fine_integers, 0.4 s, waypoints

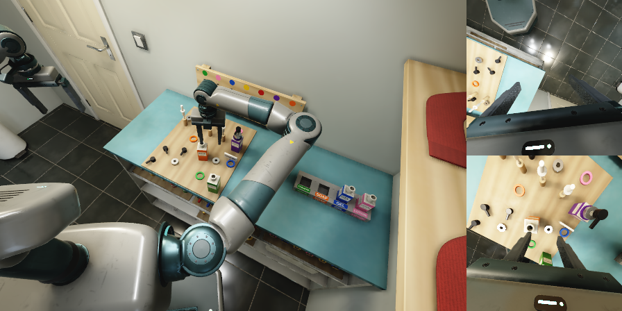R 553 -269 167, 0 0 -100, -17 -99 0, 68. L 640 289 307, 0 0 -100, 0 100 0, 128. Base. Camera -26 -279 894, 56 -9 -82, -11 -99 4
55328,-26879,16723,31273,-2599,-50,6818,64045,28949,30664,16,-31393,-9,12800,0,0,0

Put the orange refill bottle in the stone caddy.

57284,-22514,14918,31277,-2438,63,6818,64027,29001,30652,15,-31405,8,12800,0,-14,3
